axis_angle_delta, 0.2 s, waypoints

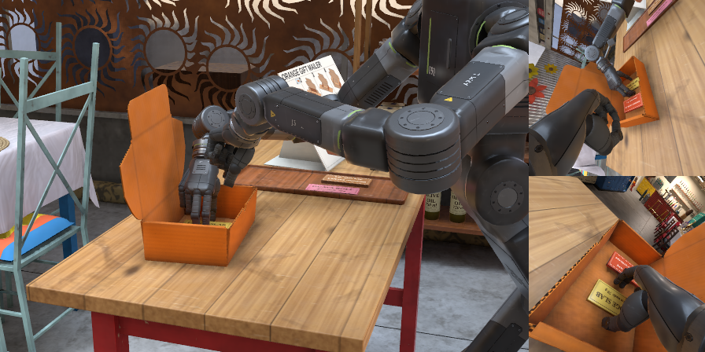R 515 -146 20, 0 2 -100, 29 96 1, 68, tips 15 5 125, 24 88 126, 6 88 126, -10 40 64, -22 39 58. L 487 76 173, 35 -7 -94, -5 99 -9, 0, tips 16 -41 106, 20 -50 107, 6 -45 63, -10 -43 56, -22 -42 51. Base. Camera 550 1334 574, -10 -95 -29, -99 11 0

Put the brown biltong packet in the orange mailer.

right position: 0.0 0.0 0.0; thumb: 0.0 -0.1 0.0; index: 0.0 -0.1 0.0; middle: 0.0 0.0 0.0; ring: 0.0 0.0 0.2; little: 0.1 0.0 0.2
left position: 0.0 0.0 0.0; thumb: 0.4 -1.7 -1.1; index: 0.3 1.5 -1.2; middle: 0.0 0.0 0.0; ring: 0.0 0.0 0.0; little: 0.0 0.0 0.0
base: 0.0 0.0 0.0
